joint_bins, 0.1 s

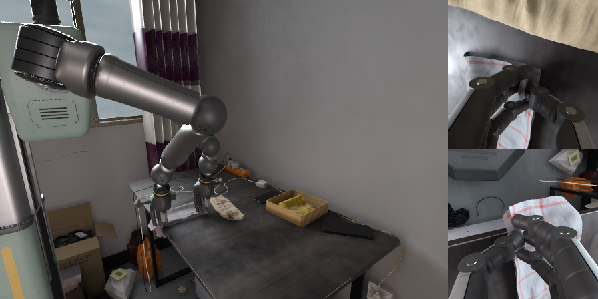R joints 70 15 -125 106 -33 -24 71, 304 43 759, -4 35 -94, -11 93 35, 0, tips 0 -9 145, 23 -4 145, 0 6 149, -23 -3 145. L joints 75 -8 -128 58 -71 0 -101, 492 65 759, -4 33 -94, 10 -94 -33, 0, tips 0 6 145, 23 3 145, 0 -10 150, -23 4 145. Torso joints 815. Base. Camera 151 -872 1255, 43 87 -23, 89 -45 -4

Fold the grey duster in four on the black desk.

128 127 129 128 127 128 129 0 128 128 128 128 128 128 128 128 128 128 128 128 128 130 128 130 128 127 128 1 128 128 128 128 128 128 128 128 128 128 128 128 128 128 128 128
